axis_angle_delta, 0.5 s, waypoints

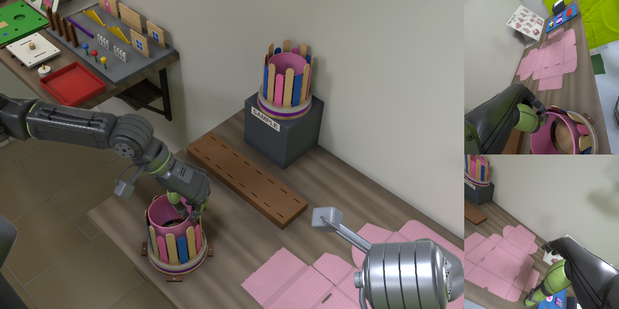R 453 -319 399, 0 0 -100, 100 0 0, 96, tips 15 -12 123, 21 106 124, 4 106 125, -13 107 122, -28 104 102. L 454 117 151, 1 3 -100, -54 84 2, 0, tips 15 -39 124, 17 -50 125, 6 -45 63, -11 -42 56, -22 -42 51. Base. Camera 72 -393 1015, 48 49 -73, 71 -70 0

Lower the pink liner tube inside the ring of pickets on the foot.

right position: 0.0 0.0 0.0
left position: 0.0 0.0 -2.7; rotation: -0.08 -0.93 0.36 0.1; thumb: 0.1 -0.9 -0.3; index: 0.1 0.8 -0.3; middle: 0.0 0.0 0.0; ring: 0.0 0.0 0.0; little: 0.1 0.1 0.1
base: 0.0 0.0 0.0
